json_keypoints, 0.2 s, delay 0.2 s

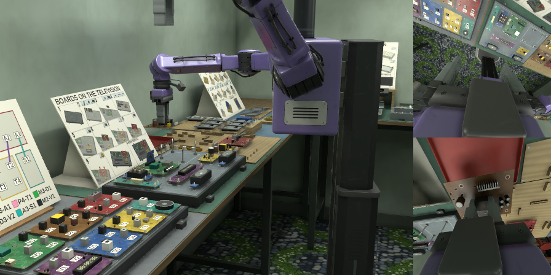R 551 -453 915, -2 1 -100, -22 -98 -1, 27. L 408 195 1287, 0 0 -100, 0 -100 0, 94. Base. Camera 133 1513 1275, 12 -97 -21, -99 -13 1
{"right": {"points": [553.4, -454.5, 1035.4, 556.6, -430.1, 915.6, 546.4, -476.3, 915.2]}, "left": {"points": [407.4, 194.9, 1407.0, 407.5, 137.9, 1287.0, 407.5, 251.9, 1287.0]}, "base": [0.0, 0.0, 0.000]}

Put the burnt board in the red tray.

{"right": {"points": [627.3, -470.1, 978.7, 629.2, -460.3, 858.7, 624.9, -479.8, 858.7]}, "left": {"points": [407.3, 195.8, 1406.9, 407.3, 138.7, 1286.9, 407.3, 252.7, 1286.8]}}
